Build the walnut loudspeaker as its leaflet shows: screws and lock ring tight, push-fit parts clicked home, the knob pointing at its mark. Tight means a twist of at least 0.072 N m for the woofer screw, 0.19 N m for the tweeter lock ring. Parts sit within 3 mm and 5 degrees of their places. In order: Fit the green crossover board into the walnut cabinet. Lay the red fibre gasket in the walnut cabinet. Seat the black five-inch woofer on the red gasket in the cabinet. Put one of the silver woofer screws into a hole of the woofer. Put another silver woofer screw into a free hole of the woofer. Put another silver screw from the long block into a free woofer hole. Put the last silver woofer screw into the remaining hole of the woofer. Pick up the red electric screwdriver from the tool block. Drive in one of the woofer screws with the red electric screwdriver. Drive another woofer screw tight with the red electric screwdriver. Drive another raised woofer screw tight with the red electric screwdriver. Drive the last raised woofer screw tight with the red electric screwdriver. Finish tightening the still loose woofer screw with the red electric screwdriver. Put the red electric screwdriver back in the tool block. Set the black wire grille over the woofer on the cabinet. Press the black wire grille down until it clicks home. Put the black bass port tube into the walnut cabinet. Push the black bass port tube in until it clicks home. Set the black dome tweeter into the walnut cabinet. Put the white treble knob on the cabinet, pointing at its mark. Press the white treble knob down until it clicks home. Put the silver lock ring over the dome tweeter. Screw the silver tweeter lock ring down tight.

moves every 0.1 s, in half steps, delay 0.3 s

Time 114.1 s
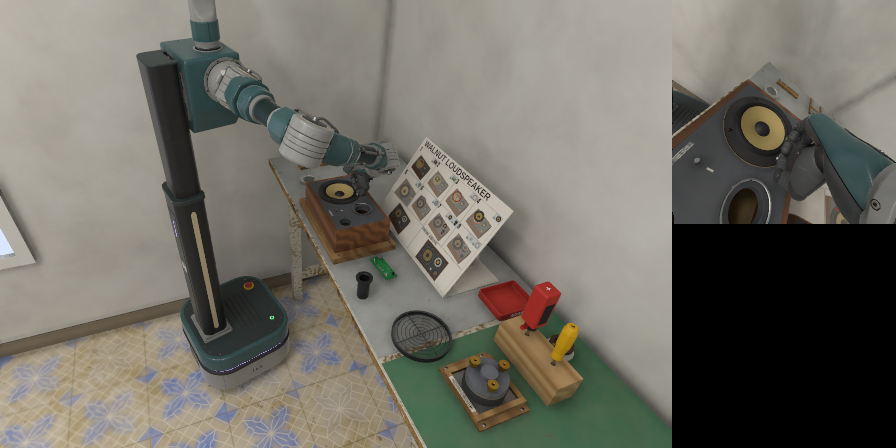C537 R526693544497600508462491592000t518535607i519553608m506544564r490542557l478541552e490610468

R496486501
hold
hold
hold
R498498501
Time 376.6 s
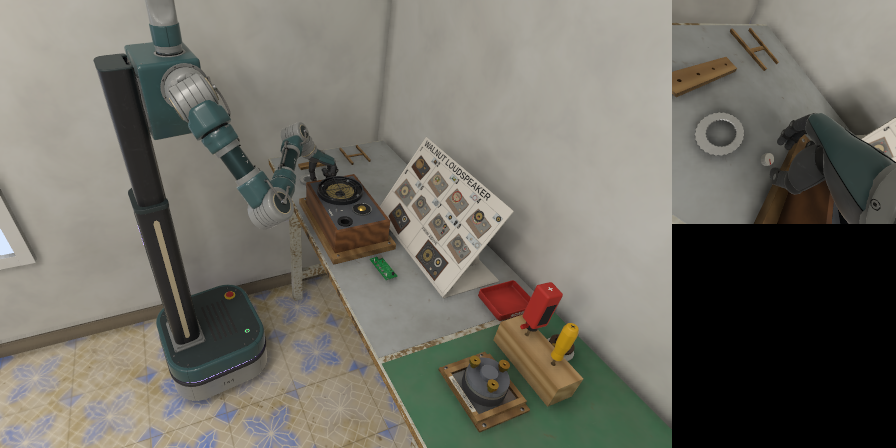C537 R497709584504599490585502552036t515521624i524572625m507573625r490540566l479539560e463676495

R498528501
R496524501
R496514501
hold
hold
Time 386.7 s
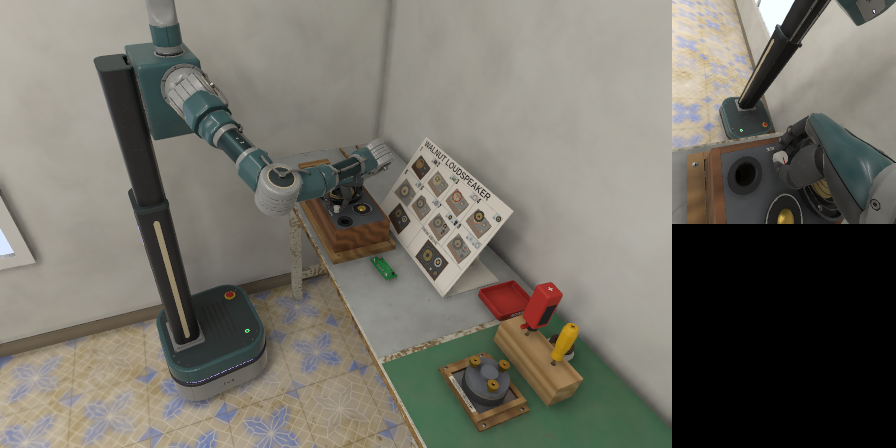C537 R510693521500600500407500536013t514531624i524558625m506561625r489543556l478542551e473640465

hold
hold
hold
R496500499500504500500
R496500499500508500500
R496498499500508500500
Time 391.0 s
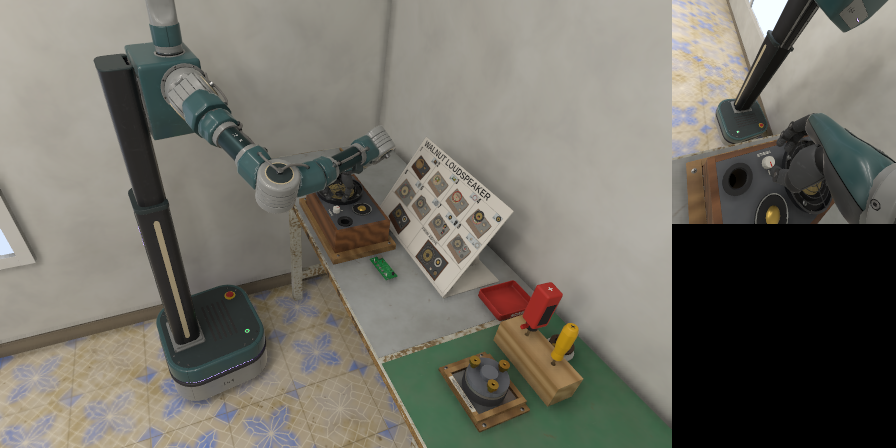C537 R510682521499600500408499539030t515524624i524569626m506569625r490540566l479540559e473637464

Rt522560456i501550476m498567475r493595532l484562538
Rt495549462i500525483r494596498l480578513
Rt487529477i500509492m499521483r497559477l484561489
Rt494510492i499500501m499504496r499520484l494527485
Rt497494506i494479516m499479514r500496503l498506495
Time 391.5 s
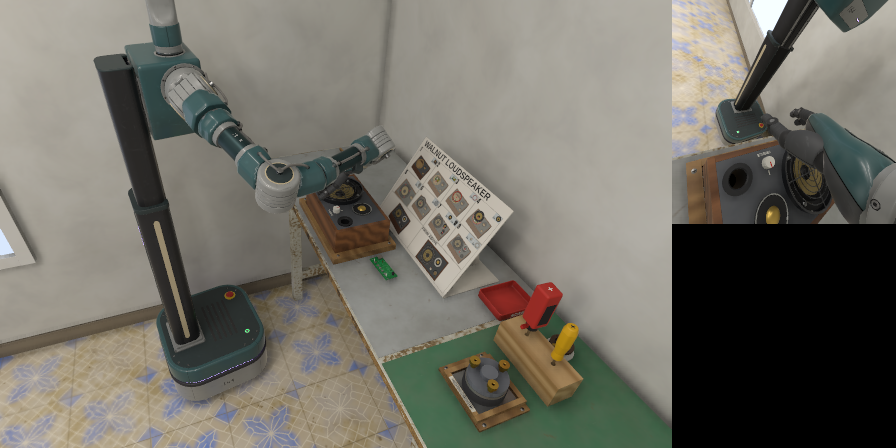C537 R509682521499600500408499539039t570583589i526635606m505641614r484607620l468575605e473637464

Rt493478513i490444527m499431519r502451521l503480512
Rt481464512i493422520m501400488r506408502l513439509
Rt469455501i497431506m502418459r507409464l518426483
Rt472463494i500460497m502459455r505445451l515444458
hold
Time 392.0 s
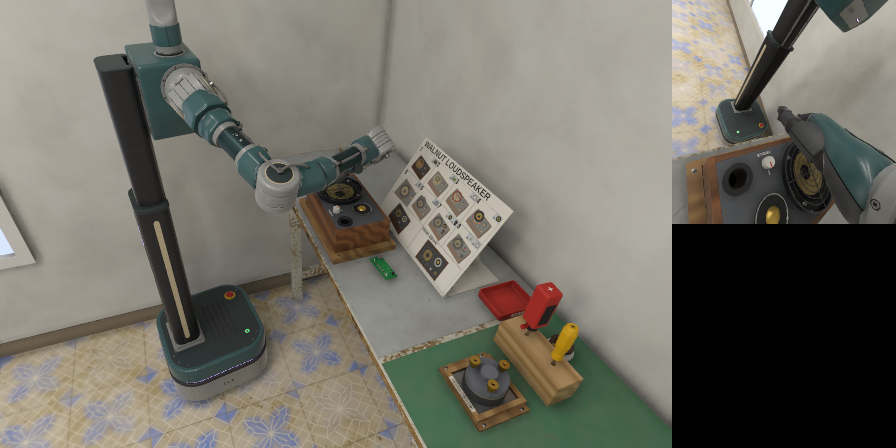C537 R510683521499600500408499539001t555589586i518604624m503606625r484615617l459607597e473637464

Rt490488497i500496499l504497482
Rt497498498i501496499m500500495r500500494l501500495
R496504501t497498498i500498499r500501495
R499516503
R499528504i500499500
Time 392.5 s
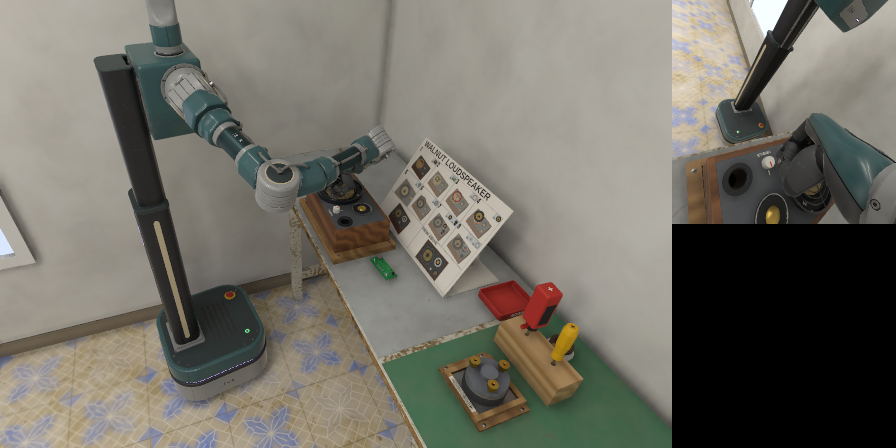C537 R510682521499600501408499539000t523546582i517550625m506543578r490539571l478539561e473637464

R499532504i500499500
R499524503
R499510503i500501500
Ri500501500
hold
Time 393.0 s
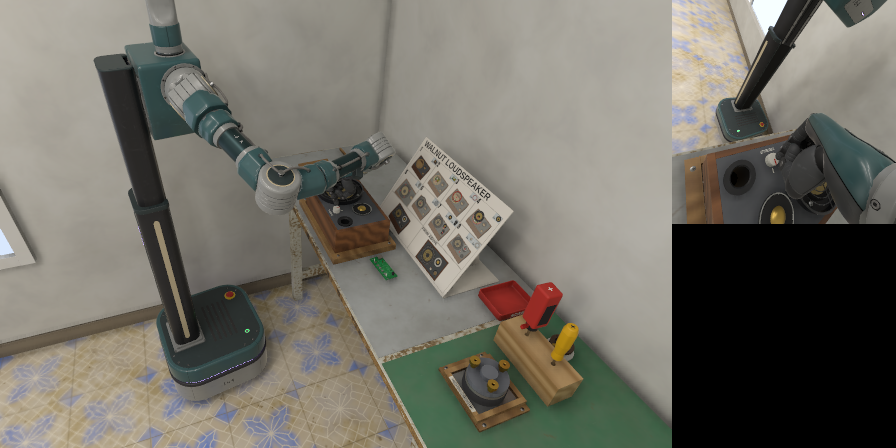C537 R510688522499600500408499539000t521545580i517547624m506544575r490540566l478539560e473639465

hold
R495504504i500502501
R493510505
R493516505
R496516501
R498518501i499501500
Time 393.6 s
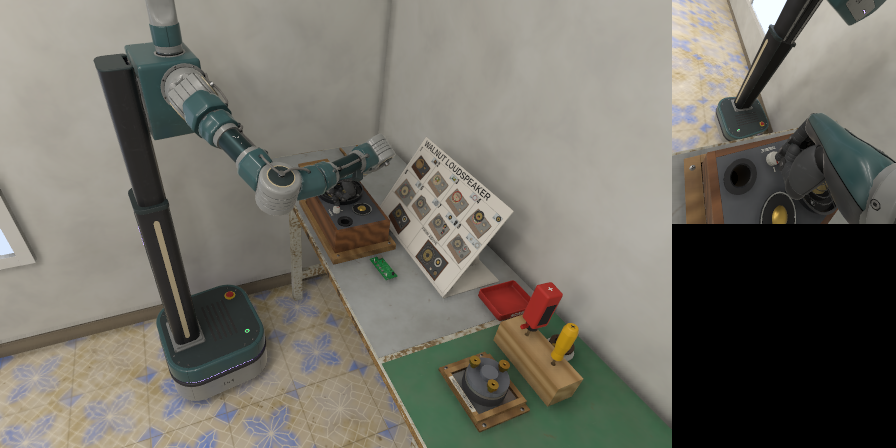C537 R510689522499600501408499539000t521544580i518546624m506544575r490540566l478539560e473639465

R498522501
R500522500
Ri499503501
Ri499502501
hold
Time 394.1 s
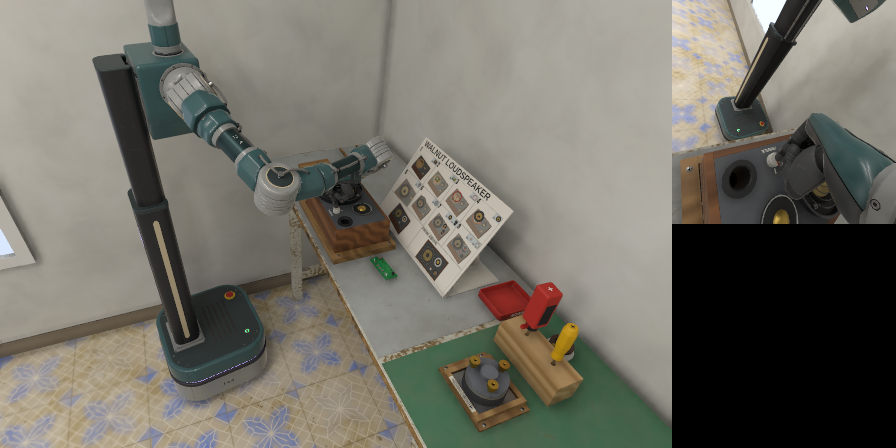C537 R509691523499600501408499539000t521544580i518545623m506544575r490540566l478539560e473640466

Ri499504501
Ri499505502
Ri499507502
R502514499
R502502499
R501488497i498508503
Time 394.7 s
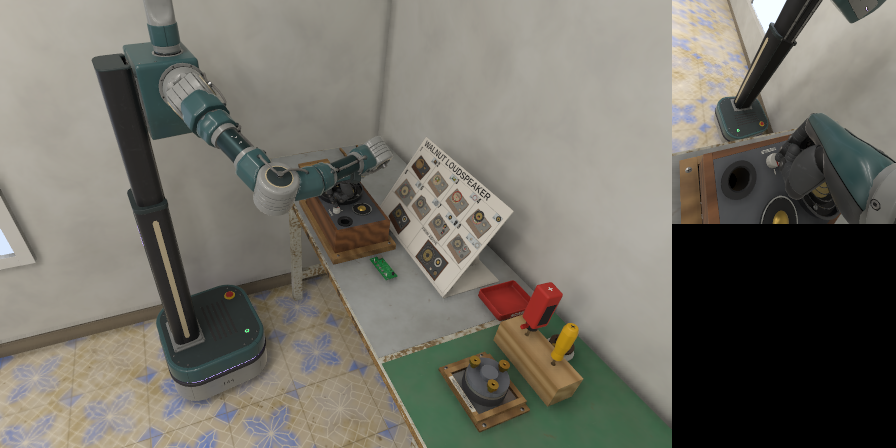C537 R509691523499600501408499539000t521544580i518545623m506544575r490540566l478539560e473641466

R499476498i498508503
R495462498i500501500
R492456494i501495499
R494464494i501495499
R497482497
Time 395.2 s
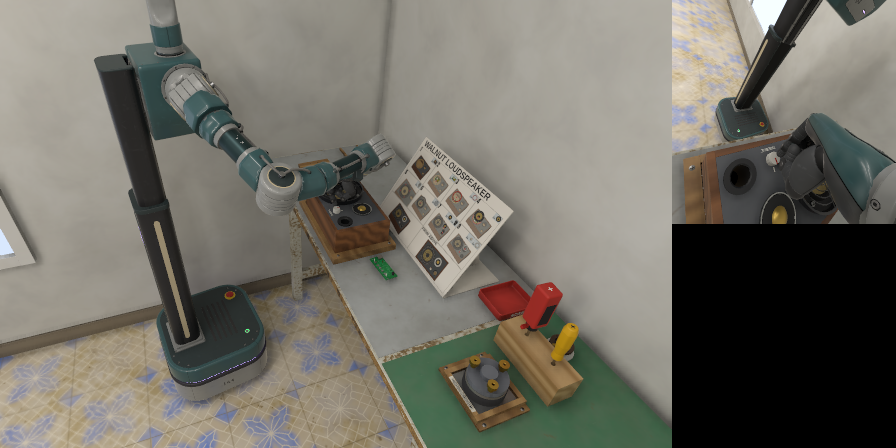C537 R510688522499600501408499539000t521544580i516555626m506544575r490540566l478539560e473640465

Ri500499500
R498500501
hold
hold
hold
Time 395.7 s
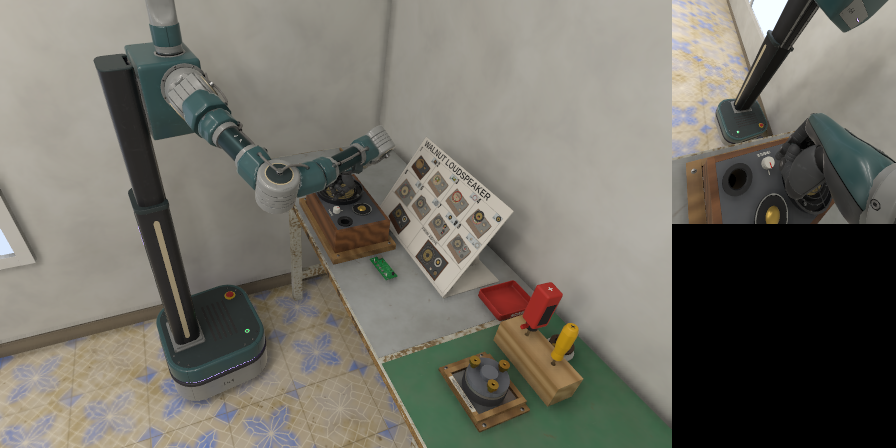C537 R509682521499600501408499539000t521544580i517548624m506544575r490540566l478539560e473637464

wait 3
Rt500500502i500503501
Rt499498518i499517504m500501511
Rt497481538i500535504m499514533
Rt496458541i502549499m499544547
Rt496447525i505541496m501558538l501500500
Rt497461508i504526496m501547518
Rt499480499i505514497m502526503
Rt499493499
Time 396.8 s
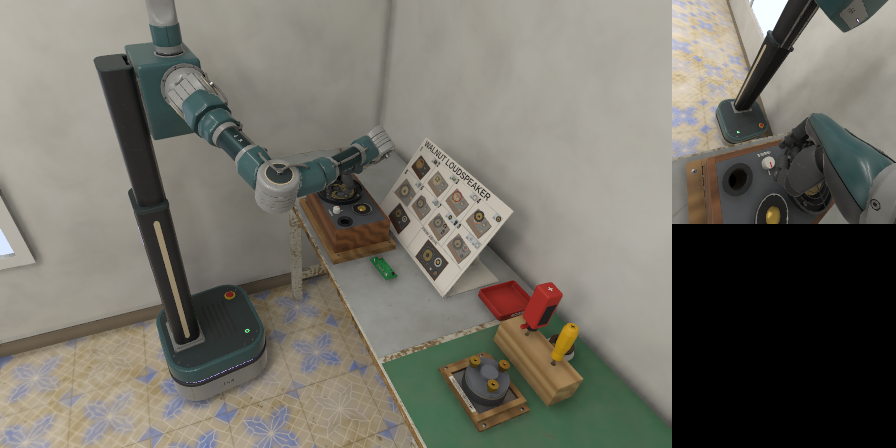C537 R509682521499600500408499539023t518529616i517578629m505556608r490540566l478539560e473637464

Rt500497499
hold
R495498510500506500500t500508501i500495500m500495499
R490498525500516500500t500509501i500495500m500490499
R486498537500526500500t500509501i500497500m500491500
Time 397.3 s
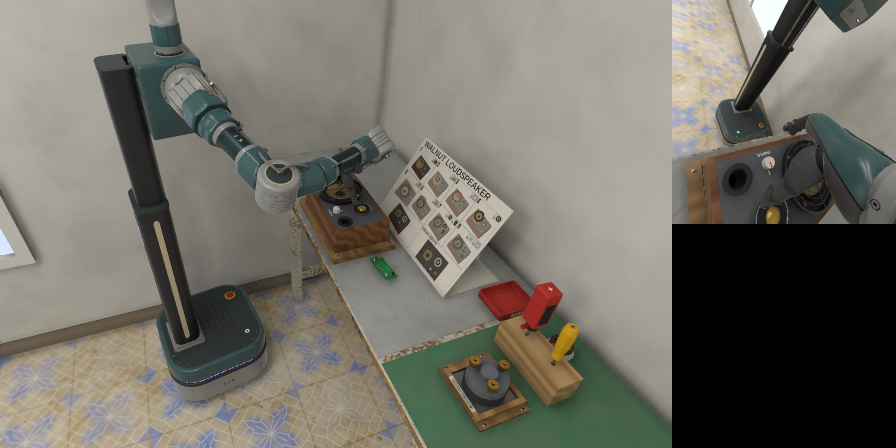C537 R509682521499600500408499539096t515488623i523604625m507606626r490540566l479539560e473637464

R484498538500532500500
R486498539500534500500i501504498
R484500544500536500500i501505498
R483498553499538498500t500506501i501506499m500497500r500500499l500500499e495494491
R479498561499538498500t499500500i500507498m500499500
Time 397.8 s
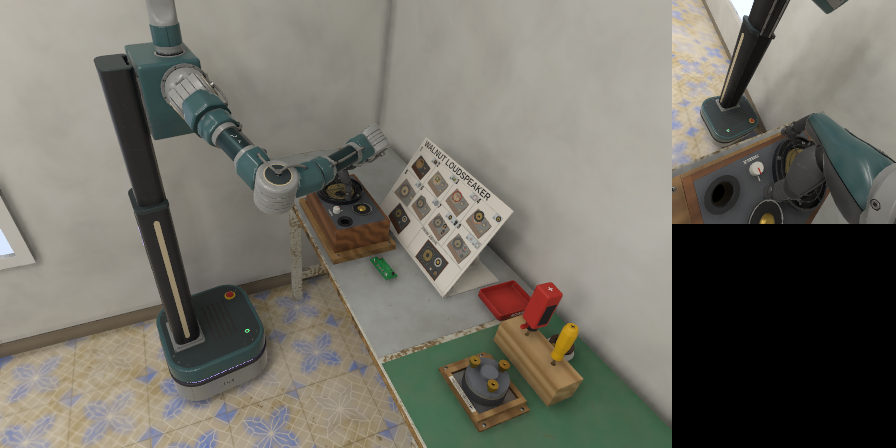C537 R507682528499600500417499556082t515498624i523595627m507596625r490540566l479539560e472637463

R477498568500538500500t500499500i500503498
R475500573502536499500i500499499m500501500
R476500570502536499500i500496500r500500501l501500500
R477498566502536499500t500502500i500499500m500499500
R479498561500538500500t500499500i500497500m500501500
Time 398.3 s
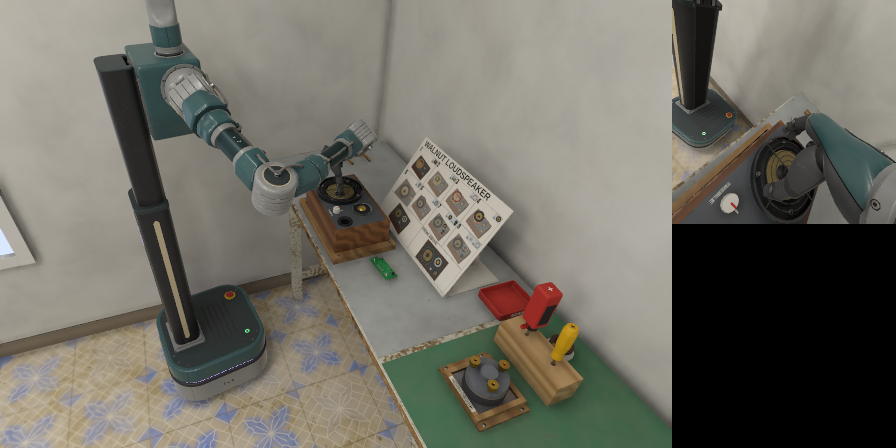C537 R503682543499600500439500580083t515499625i524600626m507594626r490540565l478539559e471638462

R479498561500538500500t500499500
R479498561500538500500m500501500
R479498561502538499500
R479498561502538499500
R478500559500538500500
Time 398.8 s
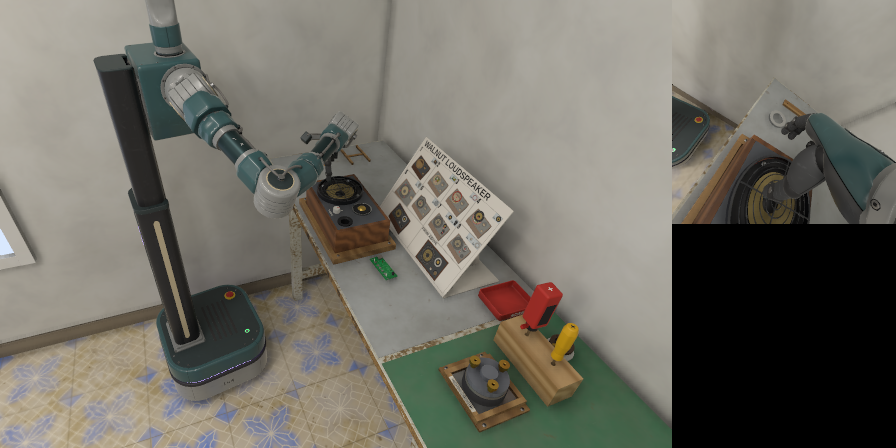C537 R498682559500600500468500595082t515498624i524595625m507595626r490540566l479539559e472642465

R479500561499538498500
R479498561499538498500
R479500561500538500500
R479504561500538500500
R478510559500538500500
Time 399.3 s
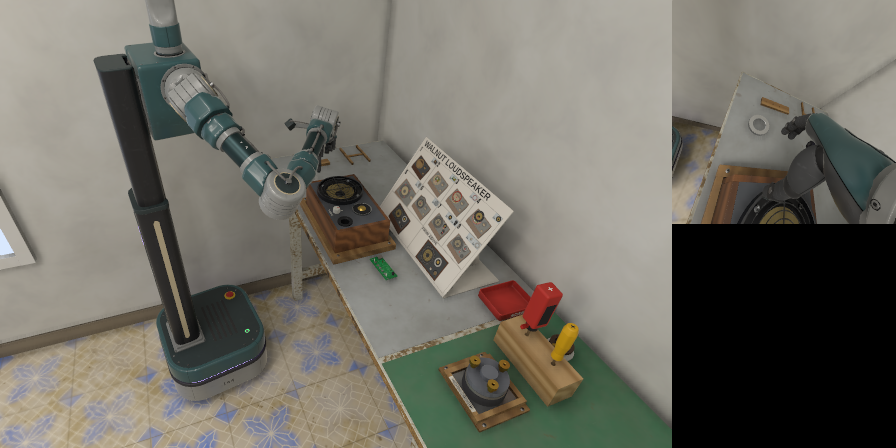C537 R494683574500600500501500600083t515498624i524595625m507595626r490540566l479539559e475648472

R479512554500538500500
R481518549499538498500
R484522546499538498500
R485528541500538500500
R487532534500538500500
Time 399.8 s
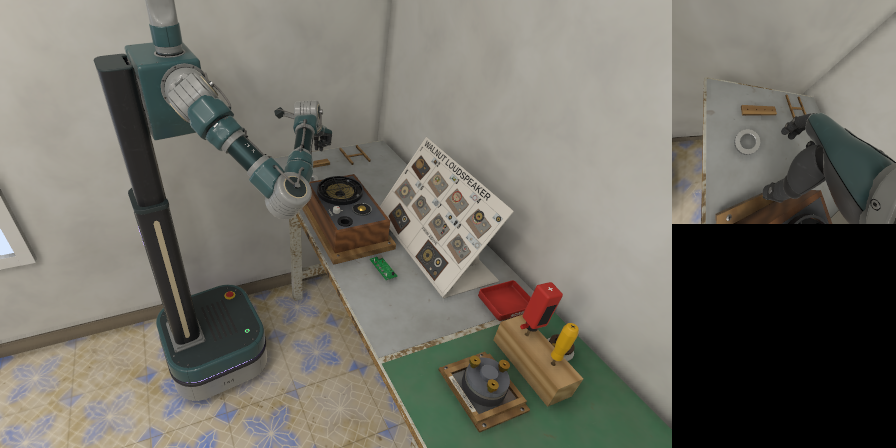C537 R489685588499600500533500594083t515498624i524595625m507595626r490540566l479539559e477659485

R487540530499538498500
R488544526499538498500
R487550524499538498500
R489552523499538498500
R491554522500536500500
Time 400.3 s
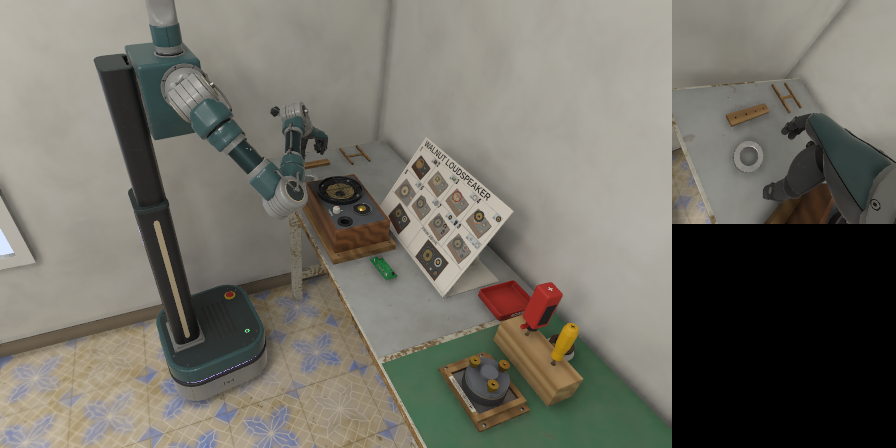C537 R487693597500600500563500578083t515498624i524595625m507595626r490540566l479539559e473670499

R492550520500534500500
R493538515499524498500
R494518508499512498500
hold
hold
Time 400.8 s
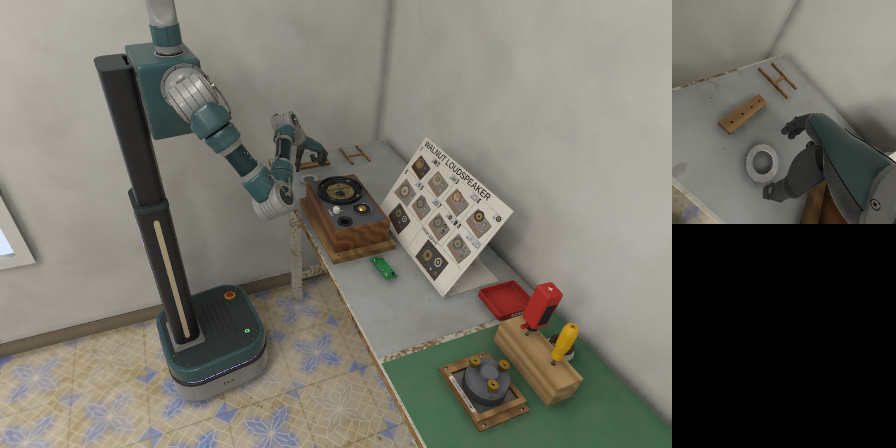C537 R485706603500600500584500555083t515498624i524595625m507595626r490540566l479539559e464679508

hold
hold
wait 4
R496516501
R496532499
R493542498
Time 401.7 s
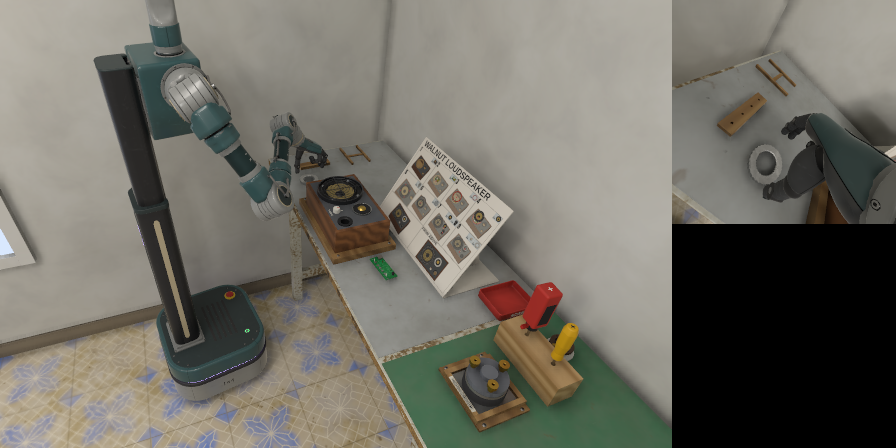C537 R485707603500600500585500552083t515498624i524595625m507595626r490540566l479539559e463681510

R495540498
R496538499
R498530501
R496518501
hold
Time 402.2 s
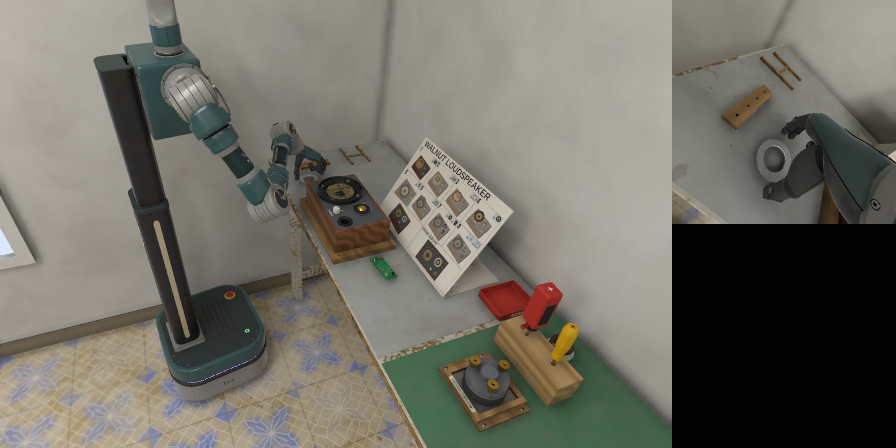C537 R484716603500600500585500552083t515498624i524595625m507595626r490540566l479539559e460682508

hold
hold
Rt500505500i500495500m500495500
hold
Ri500495500
Rt500504500i500495500m500495500
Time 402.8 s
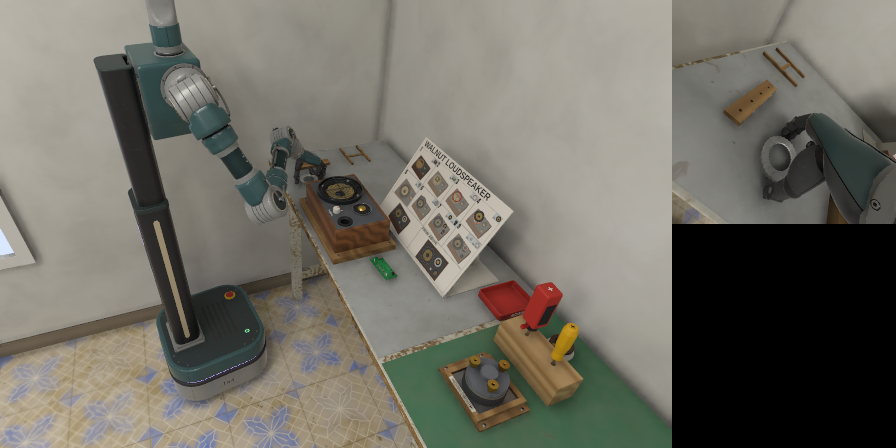C537 R484719603500600500585500552082t515498624i524595625m507595626r490540566l479539559e459683508

Rt500504500i500495500m500495500
R498500501t500504500i500495500m500495500
Rt500504500i500495500m500495500
Rt500501500i500499500m500499500
Rt500506500i500498500m500497499r500500499
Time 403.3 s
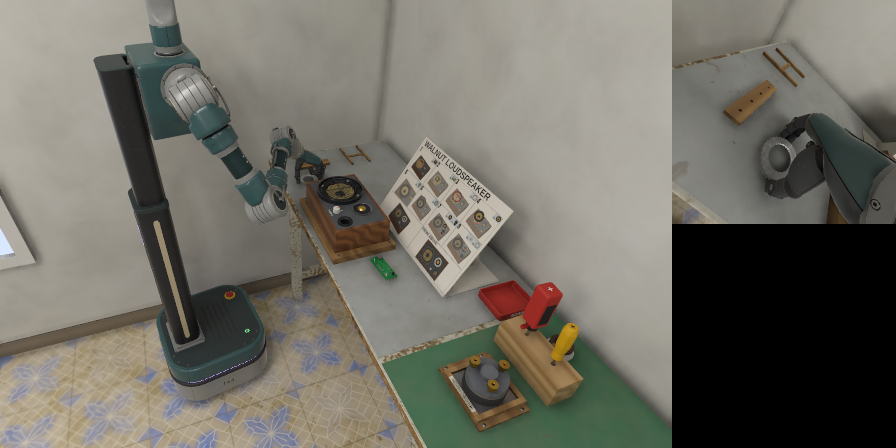C537 R484719603500600500585500552067t515505625i524587625m507587626r490540566l479539559e459683508

Rt500513500i500495500m500495499r500500497l500500497
Rt500516500i499493500m500494499
Rr500500497l501500497
Rt501515499i499492500m500492499r500500497l501501497
Rr500500497
Rr500500497l500500498
Rr500500497l500500498
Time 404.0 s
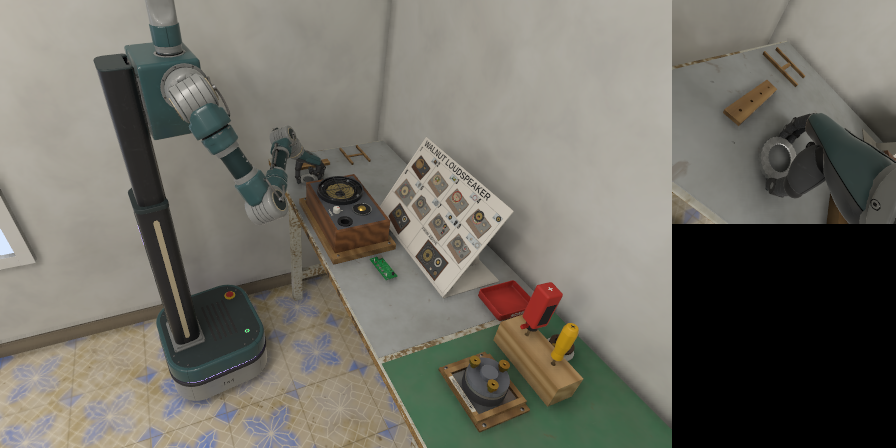C537 R484719603500600500585500552064t515507625i524586625m506586625r490540563l479539557e459683508

hold
R498496501
R499478498r500501498l500501498e511492500
R501456496e519488500
R504432488e525484498
R510418480r499501499l500501499e528480494
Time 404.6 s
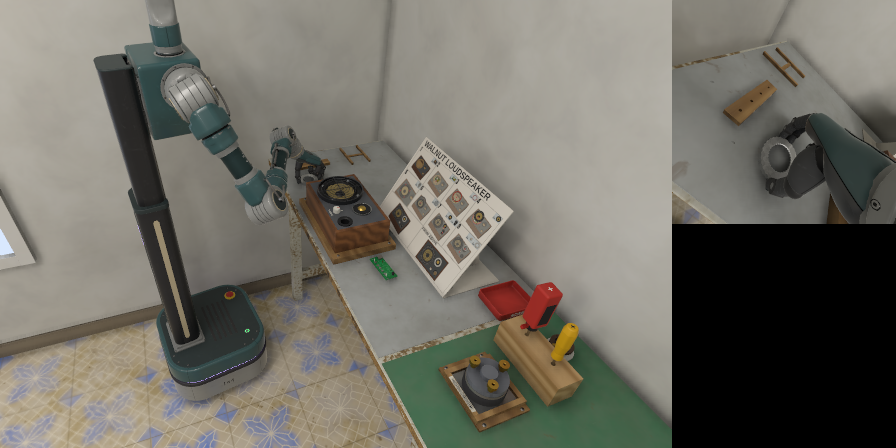C537 R484719603500600500585500552064t515507624i524585625m506586625r490540559l479540553e459683508

R517404471e533474490
R522400460e537468485
R531406444r500502499
R539422431
R548448415
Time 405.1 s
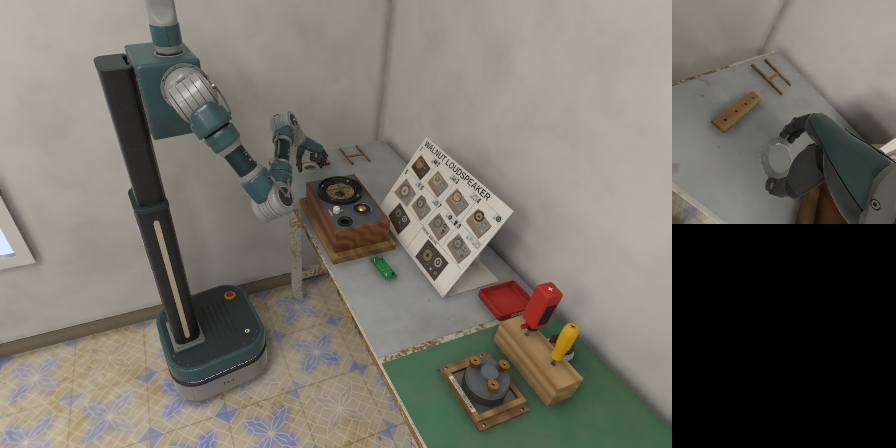C537 R486702599500600500585500552063t515507624i524585625m506586625r490541557l478541551e465679507

R554470407
R556488400
R556496400
R556500400500502500500
R556500401e478422395
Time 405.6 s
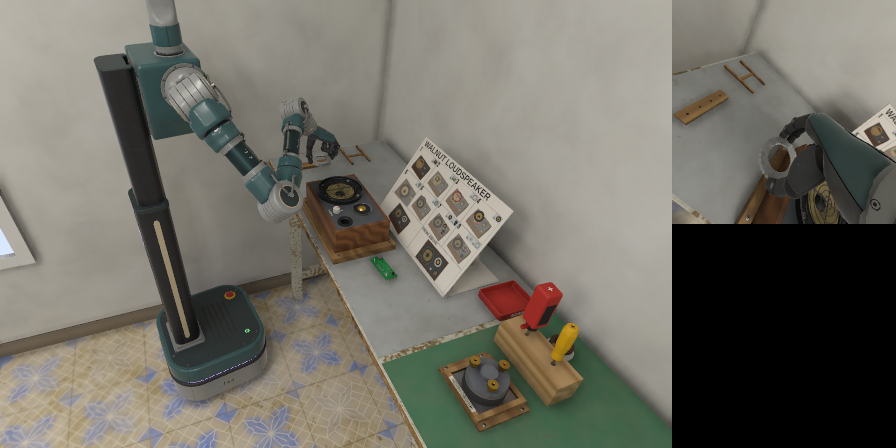C537 R497685580500600500585500552063t515507624i524585625m506586625r490543556l478542551e470669491

R556500400
R557500399
R557500399
R556498400
R551498405
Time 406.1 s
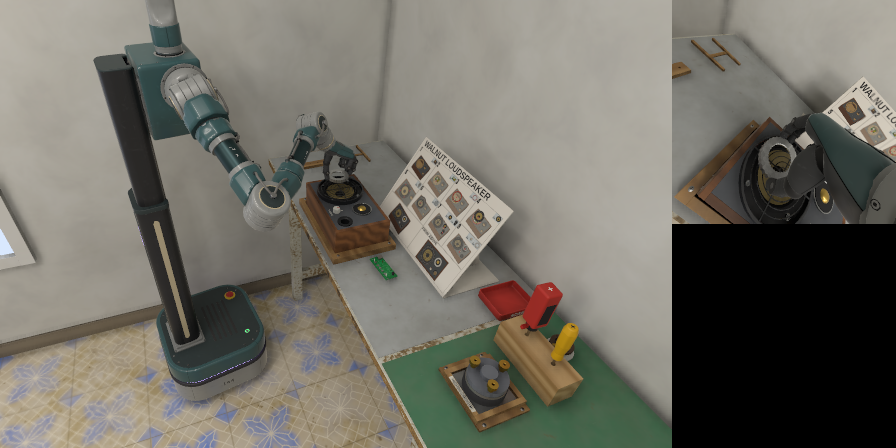C537 R512685555500600500585500552063t515507624i524585625m506586625r490543556l478542551e465651465

R546500416
R535510439e508382487
R523518462
R508516482
R501508496
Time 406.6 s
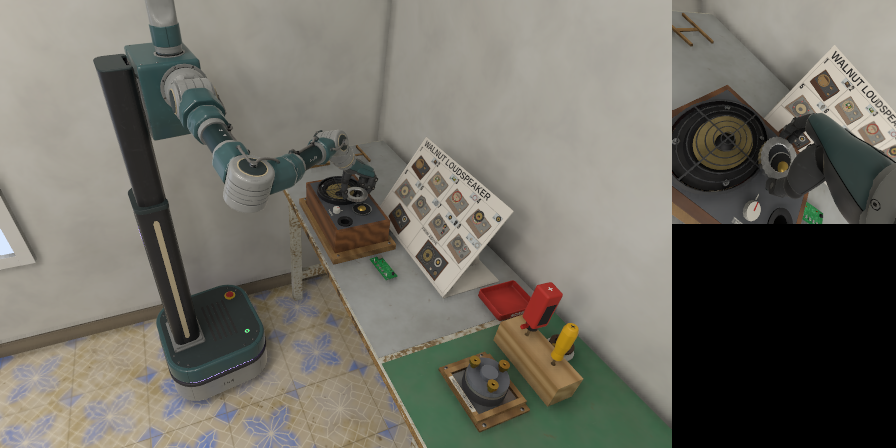C537 R526685530500600500585500552063t515507624i524585625m506586625r490543556l478542551e460623449

hold
hold
hold
hold
hold
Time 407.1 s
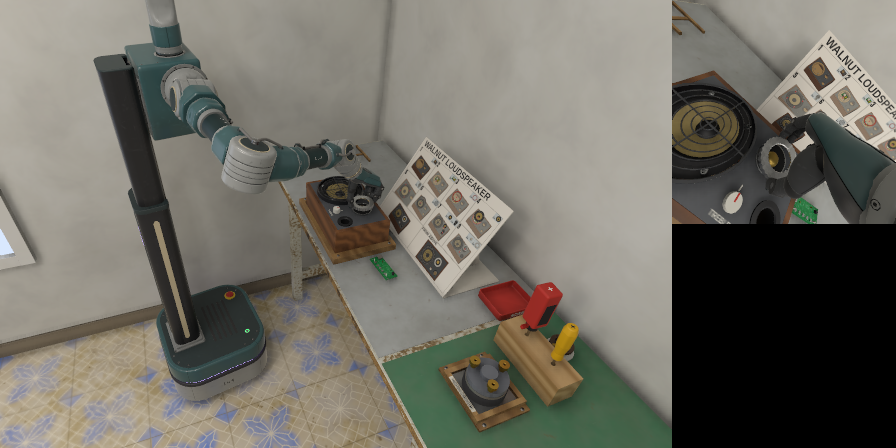C537 R529688525500600500585500552063t515507624i524585625m506586625r490543556l478542550e461614449

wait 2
R497506503
R497512503
R498516505
R498514505
R497510503
hold
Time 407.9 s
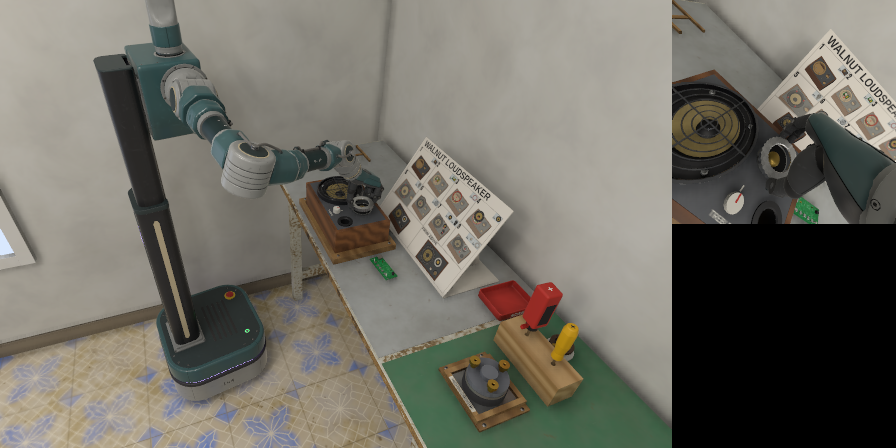C537 R529689525500600500585500552063t515507624i524585625m506586625r490543556l478542550e461618449

Rt502515499
hold
hold
hold
hold
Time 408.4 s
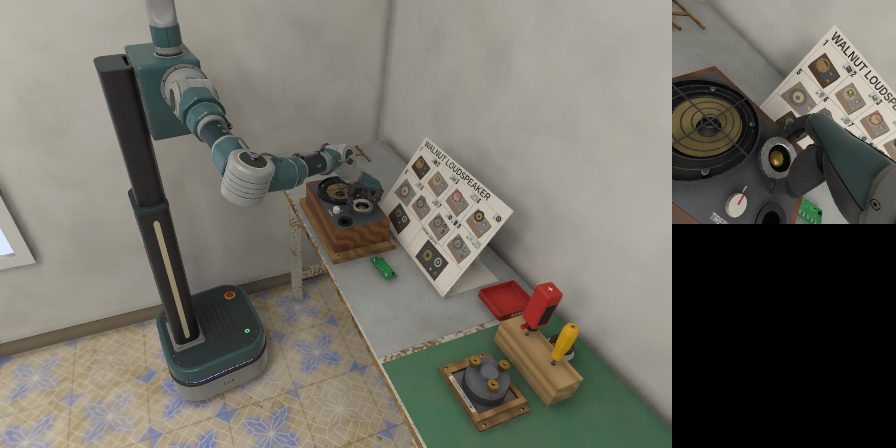C537 R529691526500600500585500552063t515507624i524585625m506586625r490543556l478542550e460622449

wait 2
R499502503
R499506503
R499508503
R498506501
Rt500515499i498492499
hold
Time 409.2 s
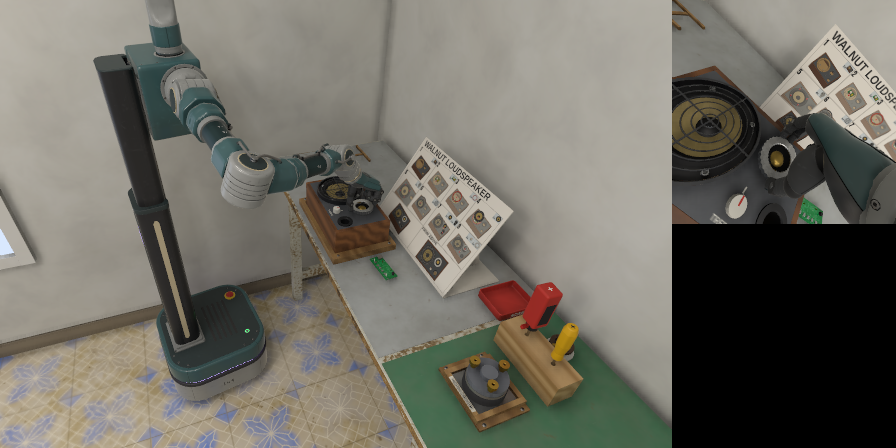C537 R529692526500600500585500552063t516507624i524585626m506586625r490543556l478542550e460624449

hold
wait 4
R496500501500510500500t499515499
R498500501500520500500
R496502501500524500500
R498502501500526500500
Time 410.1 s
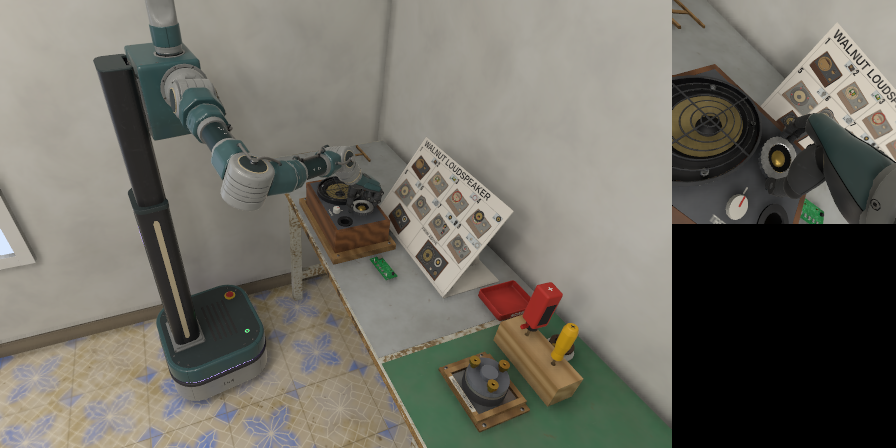C537 R529693526500600500585500552064t516507624i523585625m506585625r490543556l478542550e460625449

R498502501500528500500
R496500501500530500500
R496502501500530500500
R496502501500530500500
R496500499498530501500
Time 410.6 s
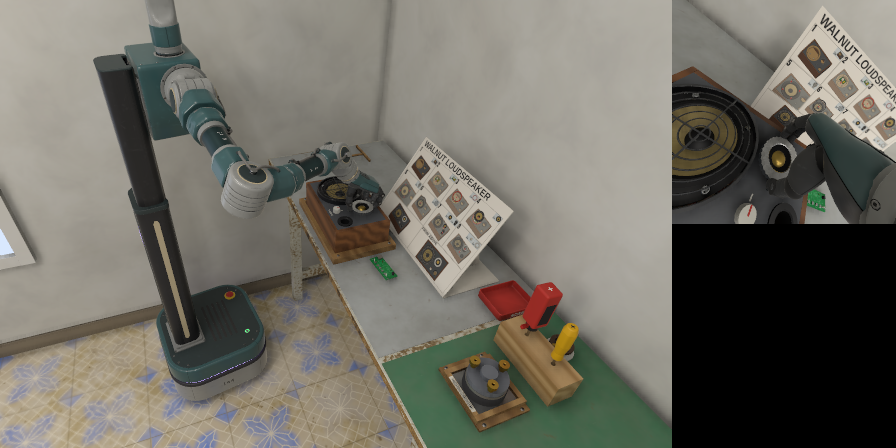C537 R530693526500600500594500534063t514507624i523585625m506585625r490543556l478542550e459631450

R496502501498530501500
R496502501498534501500
R496500501500536500500
R496502501500538500500t502515499i500492500
R496502501500538500500
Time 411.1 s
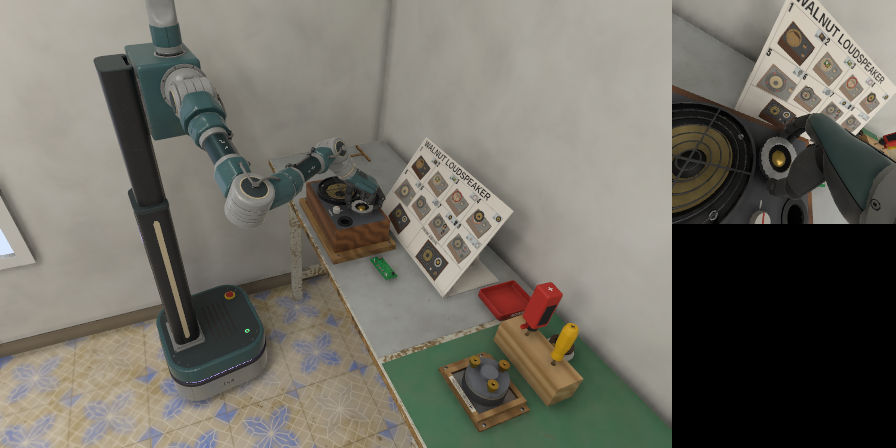C537 R530693526500600500600500508063t514507624i523585625m507585625r490543556l478542550e459641454

R496500501498532501500
R496500501498524501500
R496500501498514501500
R496500501500506500500
Rt503514500i498491500
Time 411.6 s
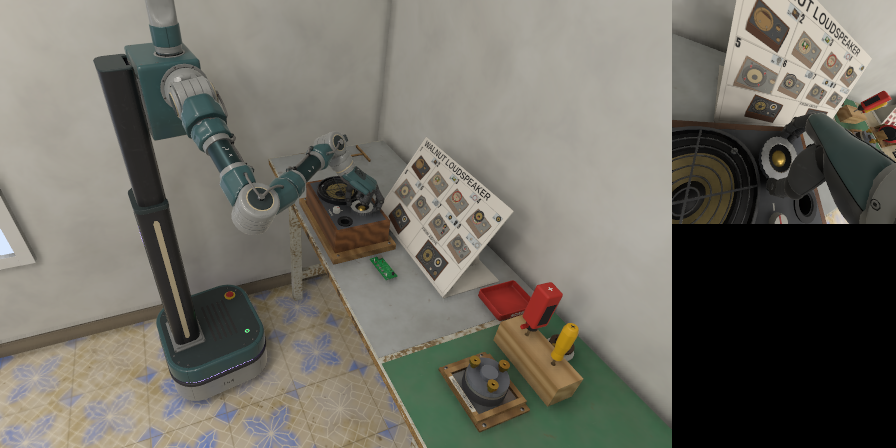C537 R530693526500600500597500477063t514507624i524585625m506586625r490543556l478542550e460651461

hold
hold
Rt501507500i500496500m500496500
R496502501t499500500i501500500m501500500
Rt499499500i501501500m500501500
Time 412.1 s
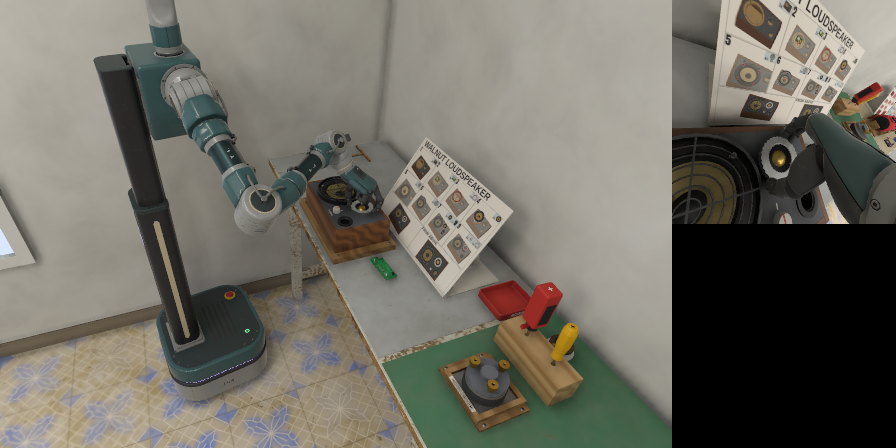C537 R530693526500600500596500471063t515507624i523586625m506586625r490543556l478542551e461653462

Rt499498500i500502500m500502500
Rt500498500i500502500m500502500
Rt500497500i500502500m500502500
Rt500494500i500506500m500506500r500498504l500499503
Rt500495500i500505500m500505500r500499504
Rt500497500m500503500r500498507l501498506
Rr500500504l500499503
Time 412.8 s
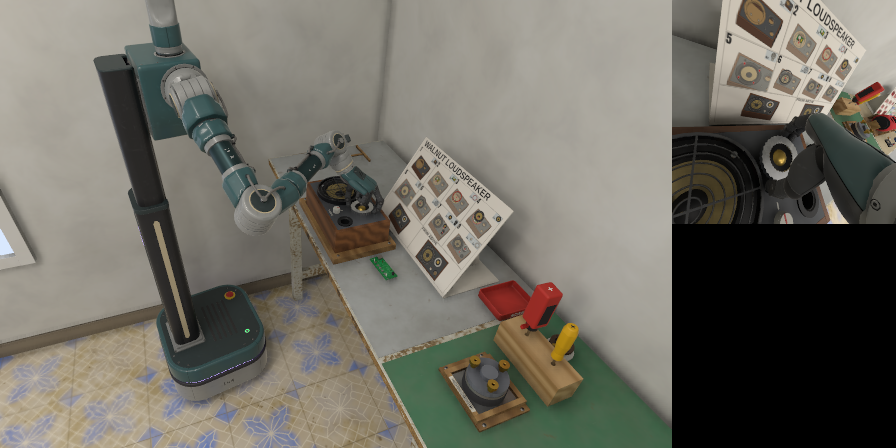C537 R529693526500600500596500471070t515504624i524589625m507589625r490543556l478542550e461653462

Rr500500504
Rr500500502l500500502
Rr500500502
hold
Rr500499501l500500502
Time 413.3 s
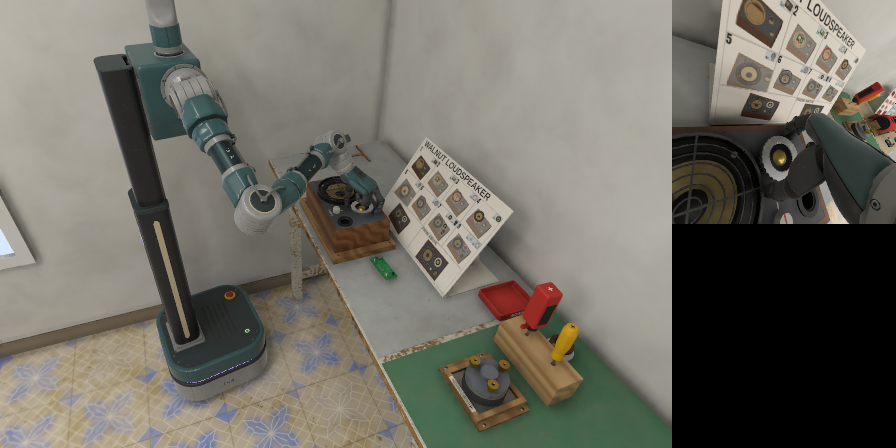C537 R529693526500600500596500471079t515500624i524594625m507594625r490541564l478540556e461653462

Rr500499501
hold
Rr500500501l501500501
hold
R498496501i500499500
R498482501t500502500m500499500
R498468501498498501500
R496470501494486502500
R496482499489472504500
R495492498486466507500
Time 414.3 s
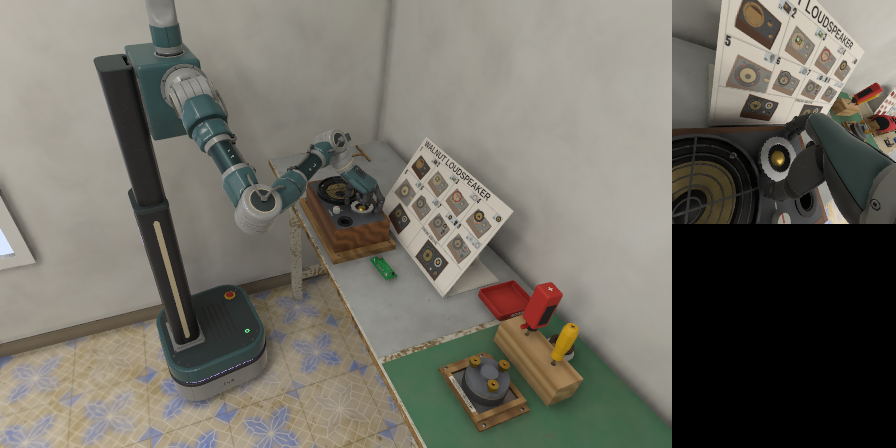C537 R529691525500600500596500471078t515500624i524593625m507593625r490541566l479539560e461653462

R496492499484464508500
R494492500485464505500
R494492500485464505500
R493494498486464507500
R496494499486466507500
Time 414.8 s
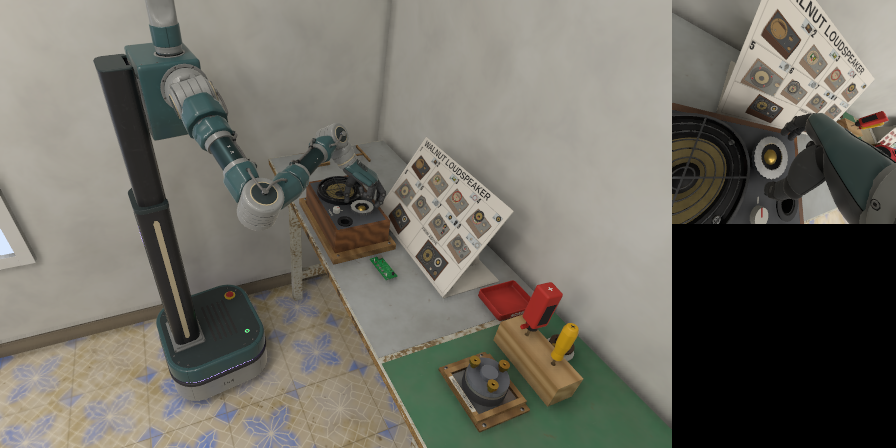C537 R529688525496599488600503496076t515501624i524593625m507593625r490541566l479539560e463647460

R496494499485466505500
R494494500485464505500
R493494498485464505500
R493494498486464507500
R494496500486466507500
